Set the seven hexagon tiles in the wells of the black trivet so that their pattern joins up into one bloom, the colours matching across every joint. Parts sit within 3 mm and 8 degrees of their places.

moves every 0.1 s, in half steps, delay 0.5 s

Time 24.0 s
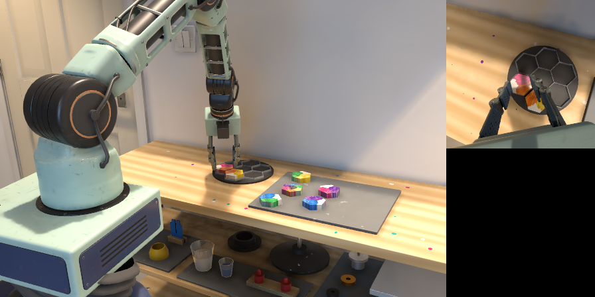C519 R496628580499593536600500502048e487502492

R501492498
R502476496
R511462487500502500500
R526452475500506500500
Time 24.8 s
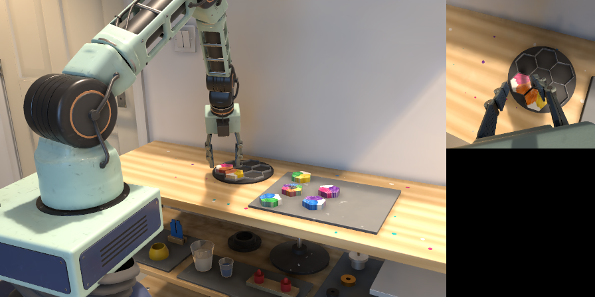C519 R497626580499593536600500502064e487500492

R584490416499514502500
R584498416500516500500
R580504419498516499500
R571510428498514499500
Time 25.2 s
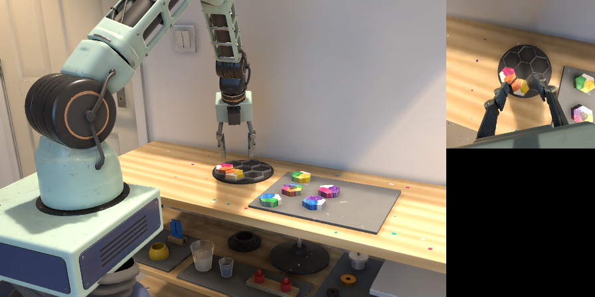C519 R508615569503593537600500493064e488491482

R561516441500514500500
R545520453500514500500
R531522469500510500500
R519524480498506499500
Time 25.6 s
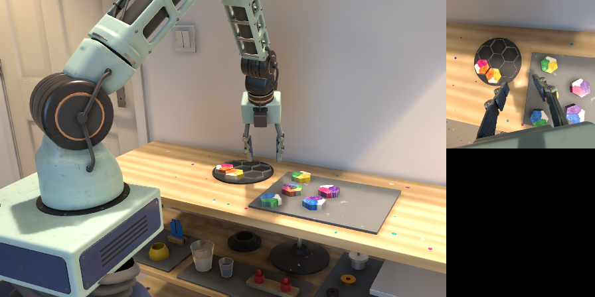C519 R526613550507593536598500482064e495487468

R511520487
R504508496
hold
hold
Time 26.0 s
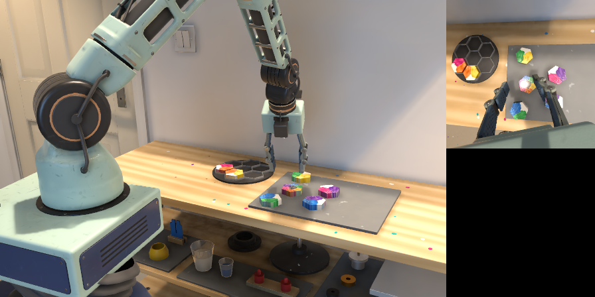C519 R538617538510593536596500472064e500487461

R499500502
hold
R500502500
R499516502
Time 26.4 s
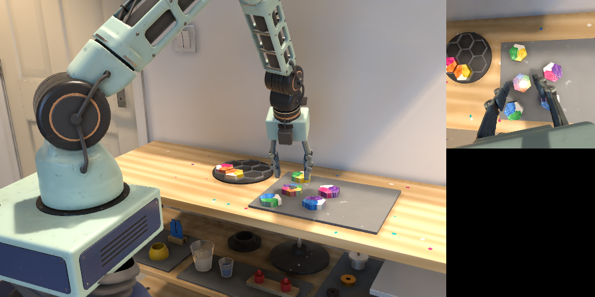C519 R540620536511593535596500470064e502489461

R501532503
R501536503
R500532500
R500520500
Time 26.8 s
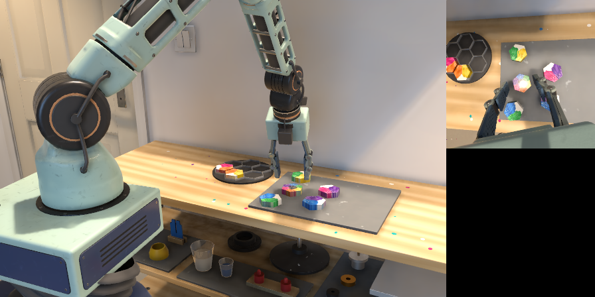C519 R540620536511593535596500470064e501489461

hold
hold
R500500500500500500476
hold
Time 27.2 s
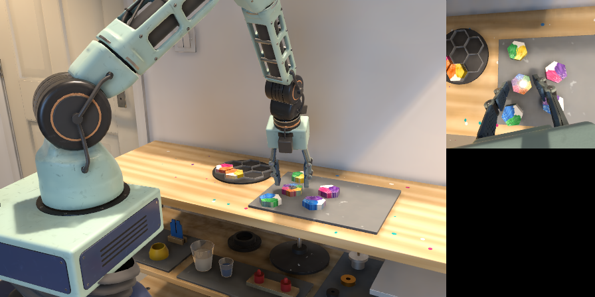C519 R540626537511593535596500470064e503492463

R500500500
hold
hold
hold
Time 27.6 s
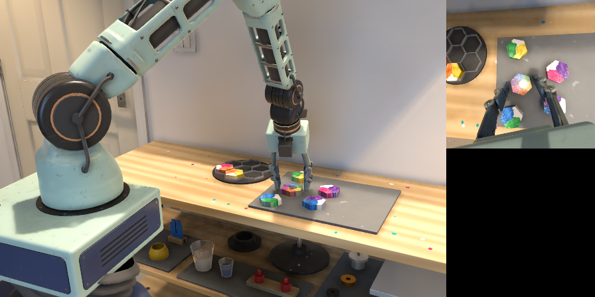C519 R540628537511593535596500470064e504494464

hold
hold
R499484502
R495468506500502500500
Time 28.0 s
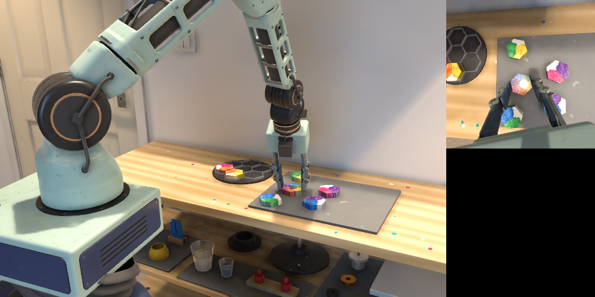C519 R540628537511593535596500470049e504494464

R487456518500510500500
R474454534500518500500
R458456557500526500500
R446462578499532502500
R438476590500534500500
